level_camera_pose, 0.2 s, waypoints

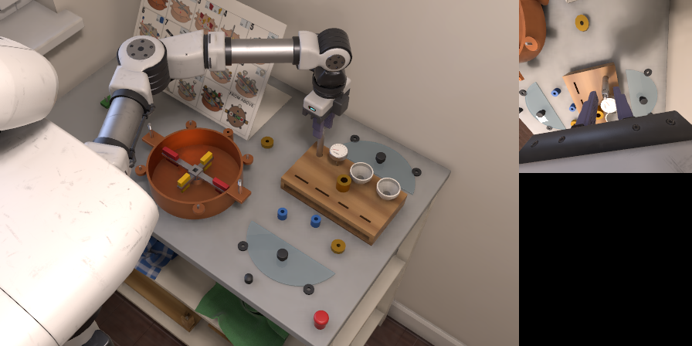R 147 992 885, 0 100 0, 62 0 78, 29. Base. Camera 1949, 0 80 61, 100 -1 0
R537748471500600500562500578029 B500500500

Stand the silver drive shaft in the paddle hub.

R537755471
